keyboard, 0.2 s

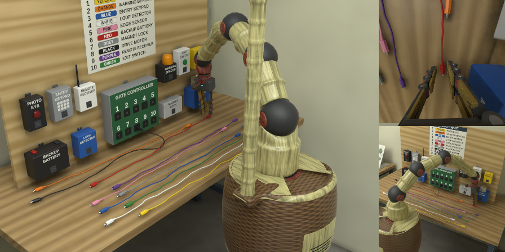R 86 925 2114, 9 99 11, -80 0 60, 26. Base. Camera 1733, 0 43 90, 100 0 0

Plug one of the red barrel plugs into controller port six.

> f17 x3
